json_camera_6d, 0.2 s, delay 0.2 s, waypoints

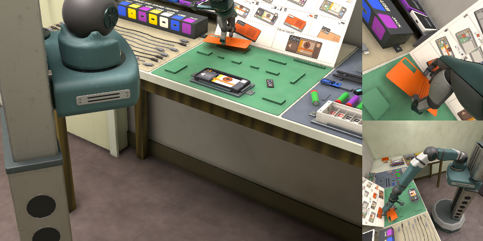R 155 -272 1886, 7 87 48, 40 -47 79, 38, tips 15 11 115, 15 83 117, 6 44 65. Base. Camera 767, 0 -86 -51
{"arm": {"position": [0.155, -0.272, 1.886], "rotation": [-0.912, -0.143, 0.383, 0.404, -0.466, 0.787], "gripper": 0.038, "thumb": [0.015, 0.011, 0.115], "index": [0.015, 0.083, 0.117], "middle": [0.006, 0.044, 0.065]}, "base": [0.000, 0.000, 0.000]}

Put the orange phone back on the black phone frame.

{"arm": {"position": [0.155, -0.272, 1.886], "rotation": [-0.912, -0.143, 0.386, 0.405, -0.467, 0.786], "gripper": 0.024, "thumb": [0.015, 0.015, 0.115], "index": [0.015, 0.078, 0.116], "middle": [0.006, 0.045, 0.065]}, "base": [0.000, 0.000, 0.000]}
